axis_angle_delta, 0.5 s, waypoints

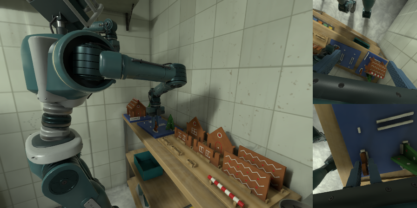R 467 -55 59, 0 -1 -100, 98 -20 0, 18. L 308 159 446, 0 0 -100, 0 100 0, 110. Base. Camera -101 -682 385, 66 72 -22, 74 -68 0

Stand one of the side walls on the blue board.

right position: 0.0 0.0 1.9; rotation: 0.94 -0.34 0.00 0.2; gripper: 2.2
left position: 0.0 0.0 0.0
base: 0.0 0.0 0.0
